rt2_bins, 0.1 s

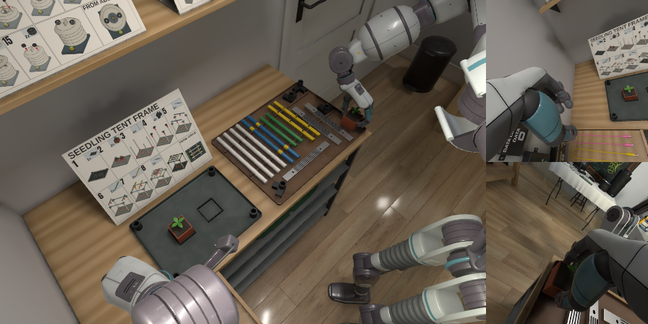R 147 -586 65, 0 0 -100, -73 68 0, 54, tips 21 20 153, 34 95 155, 9 95 155. L 698 199 435, 0 0 -100, -94 34 0, 36, tips 21 -30 153, 34 -86 155, 9 -86 154. Base. Camera 532 303 1003, 4 -57 -82, -100 -6 -1

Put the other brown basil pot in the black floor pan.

0 128 128 136 128 128 128 171 128 128 128 128 128 128 128 128 128 128 128 128 128 128 128 179 128 128 128 128 128 128 128 128 128 128 128 128
